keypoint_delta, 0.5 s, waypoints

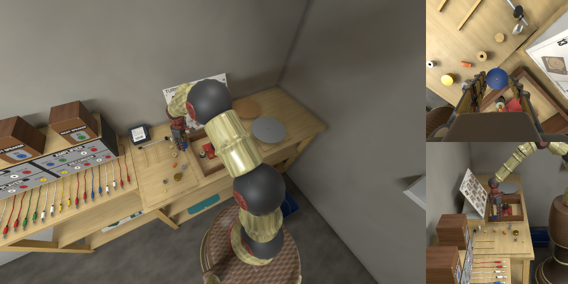R -183 788 564, 0 100 0, 28 0 96, 55. Base. Camera 899, 0 80 59, 100 0 0

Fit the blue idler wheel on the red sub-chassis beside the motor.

R611480491512500505494500490
